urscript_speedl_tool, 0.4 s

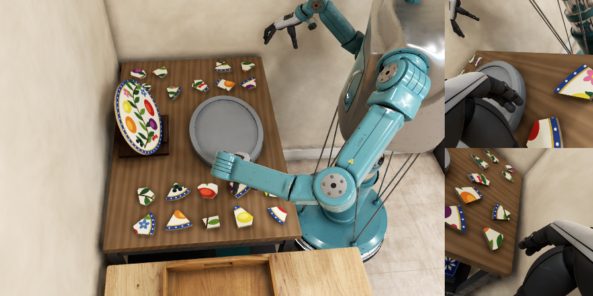R 247 990 1321, 0 100 0, -97 0 25, 96, tips 15 -12 123, 21 106 124, 4 106 125. L 71 1044 712, 0 100 0, -33 0 -94, 80, tips 16 1 125, 24 -93 126, 6 -93 125. Base. Camera 1107, 1 78 62, 100 -2 0

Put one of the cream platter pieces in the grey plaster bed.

speedl(in_tool([0.000, 0.000, 0.000, 0.00, 0.00, 0.00]), a=5) # right
rq_move(0) # right
set_thumb([0.000, 0.000, 0.000]) # right
set_index([0.000, 0.000, 0.000]) # right
set_middle([0.000, 0.000, 0.000]) # right
speedl(in_tool([-0.001, 0.002, 0.029, -0.01, 0.01, 0.65]), a=5) # left
rq_move(38) # left
set_thumb([0.000, 0.016, -0.003]) # left
set_index([0.000, -0.012, 0.000]) # left
set_middle([0.000, -0.012, 0.000]) # left
set_base([0.000, 0.000, 0.000])
